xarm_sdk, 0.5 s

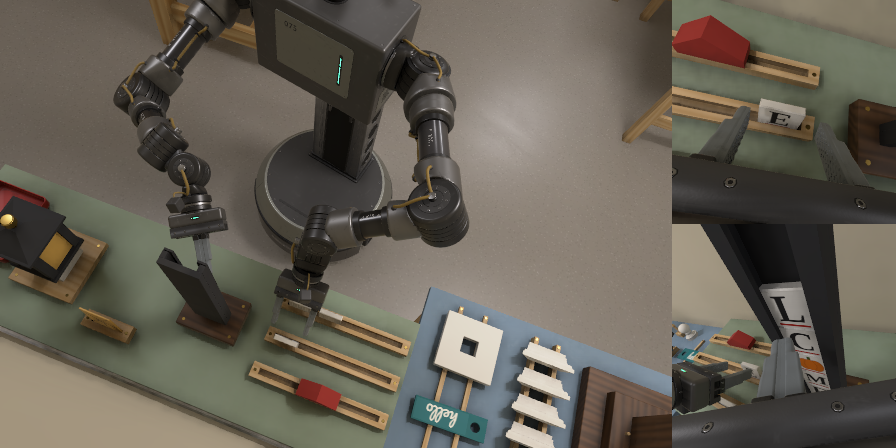R 680 100 236, 66 67 -35, 68 -73 -11, 0. L 651 293 91, 67 14 -73, 21 -98 1, 68. Base. Camera 857 448 1227, -38 -16 -91, -54 84 7
right.set_servo_cartesian([679.7, 99.7, 236.1, -161.9, -68.4, 26.0])
right.set_gripper_position(0)
left.set_servo_cartesian([650.7, 292.7, 91.4, 179.6, -43.1, 12.4])
left.set_gripper_position(525)
base.move(0.0, 0.0, 0.0)

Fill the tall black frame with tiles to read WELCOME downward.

right.set_servo_cartesian([679.6, 99.6, 236.5, -161.9, -68.4, 25.9])
left.set_servo_cartesian([652.1, 293.3, 79.3, 179.5, -43.2, 12.4])
